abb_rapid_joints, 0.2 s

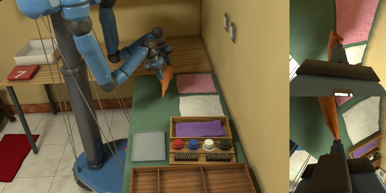R joints -49 8 113 -14 -108 -39, 396 65 957, 30 -1 -95, 94 -14 30, 2. L joints 8 -7 129 3 -106 -105, 425 256 957, 29 -1 -96, 95 -14 29, 2. Torso joints 734. Base. Camera 633 -1411 1798, -19 82 -54, 98 17 -9
T_ROB_R: MoveAbsJ [-48.6,7.5,112.5,-14.2,-108.4,-39.0], vmax, fine, tool0;
T_ROB_R: g_MoveTo 2.3;
T_ROB_L: MoveAbsJ [8.5,-6.6,128.8,2.9,-105.6,-105.2], vmax, fine, tool0;
T_ROB_L: g_MoveTo 2.3;
Set_torso [733.6];
Set_base [0.0,0.0,0.0];

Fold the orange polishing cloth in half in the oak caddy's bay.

T_ROB_R: MoveAbsJ [-48.7,7.4,112.6,-14.2,-108.4,-38.9], vmax, fine, tool0;
T_ROB_R: g_MoveTo 0.0;
T_ROB_L: MoveAbsJ [8.4,-6.7,128.8,2.9,-105.6,-105.3], vmax, fine, tool0;
T_ROB_L: g_MoveTo 0.0;
Set_base [0.1,0.0,-5.7];
